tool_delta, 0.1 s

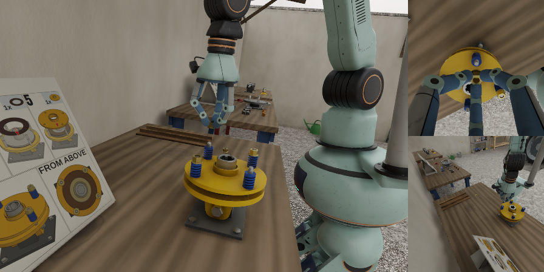R 34 123 556, 0 100 1, 98 0 18, 12, tips 0 -14 146, 13 7 146, -11 6 146. Base. Camera 1145, 3 28 96, 99 -11 0

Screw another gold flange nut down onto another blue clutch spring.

R501499509500500500488t500510495i487493493m514492492 B500500500
